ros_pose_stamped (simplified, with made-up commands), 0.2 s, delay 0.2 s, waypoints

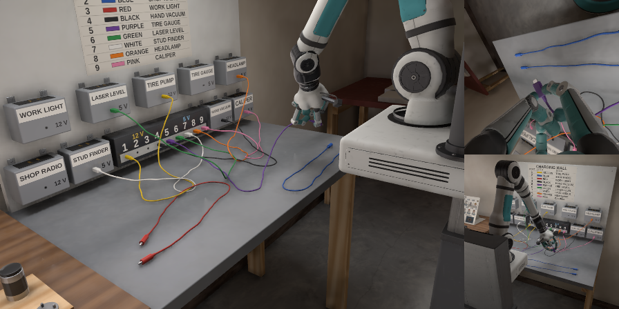R 421 -175 152, 9 -48 -87, 90 41 -13, 39, tips 0 28 100, 11 -2 145, 16 22 109, -16 22 108, -14 -2 147. Base. Camera -159 949 526, 60 -71 -36, -78 -63 -5
pose: {position: {x: 0.4206, y: -0.1754, z: 0.1519}, orientation: {x: 0.512, y: 0.821, z: -0.186, w: 0.171}}
gripper: {position: 0.0388}
thumb: {thumb_x: 0.0000, thumb_y: 0.0282, thumb_z: 0.0995}
index: {index_x: 0.0114, index_y: -0.0020, index_z: 0.1454}
middle: {middle_x: 0.0160, middle_y: 0.0217, middle_z: 0.1086}
ring: {ring_x: -0.0161, ring_y: 0.0217, ring_z: 0.1083}
little: {little_x: -0.0137, little_y: -0.0018, little_z: 0.1468}
base: {forward: 0.0000, left: 0.0000, turn_left: 0.000}

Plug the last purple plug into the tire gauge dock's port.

pose: {position: {x: 0.4456, y: -0.1745, z: 0.1619}, orientation: {x: 0.628, y: 0.742, z: -0.139, w: 0.190}}
gripper: {position: 0.0382}
thumb: {thumb_x: 0.0000, thumb_y: 0.0282, thumb_z: 0.1002}
index: {index_x: 0.0013, index_y: -0.0014, index_z: 0.1398}
middle: {middle_x: 0.0160, middle_y: 0.0218, middle_z: 0.1087}
ring: {ring_x: -0.0161, ring_y: 0.0218, ring_z: 0.1083}
little: {little_x: -0.0021, little_y: 0.0001, little_z: 0.1405}
base: {forward: 0.0001, left: -0.0004, turn_left: 0.000}
